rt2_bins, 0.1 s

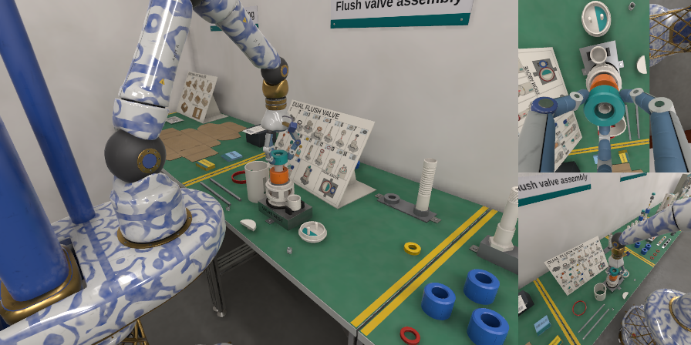R 475 70 205, -1 0 -100, -74 67 1, 50, tips 0 -33 146, 28 16 146, -29 17 146. Base. Camera -74 -606 593, 51 73 -45, 79 -60 -8

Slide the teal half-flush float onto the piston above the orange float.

0 128 128 124 128 128 128 192 128 128 128 128 128 128 128 128 128 128 128 128
